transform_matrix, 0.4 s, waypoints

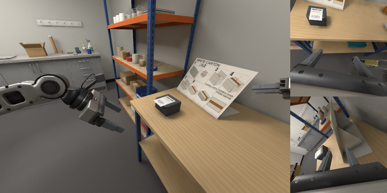R 578 -541 199, 75 50 -43, 27 -83 -49, 43. L 422 94 161, 19 -68 -71, -96 -27 0, 98. Base. Camera 130 -1 421, 86 -1 -50, -1 -100 0
right matrix: 0.605 0.274 0.748 0.578 -0.245 -0.829 0.502 -0.541 0.758 -0.487 -0.434 0.199; gripper: 0.043
left matrix: 0.192 -0.962 0.193 0.422 -0.685 -0.272 -0.676 0.094 0.703 -0.002 -0.711 0.161; gripper: 0.098
base: 0.000 0.000 0.000

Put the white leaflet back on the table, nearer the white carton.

right matrix: 0.602 0.263 0.754 0.639 -0.250 -0.835 0.490 -0.500 0.759 -0.484 -0.437 0.162
left matrix: 0.193 -0.962 0.193 0.422 -0.685 -0.272 -0.676 0.094 0.703 -0.002 -0.711 0.161
